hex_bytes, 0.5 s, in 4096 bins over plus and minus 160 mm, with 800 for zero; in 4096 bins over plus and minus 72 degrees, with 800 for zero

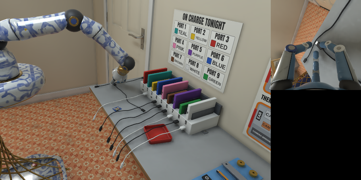R -106 551 1138, -33 70 63, 32 71 -63, 25, tips 0 -21 146, 18 11 147, -18 10 146. Base. Camera 1367, 2 47 88, 100 -4 0

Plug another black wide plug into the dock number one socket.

7FC86E8B6800807809D28800800800800800800800800800800800800
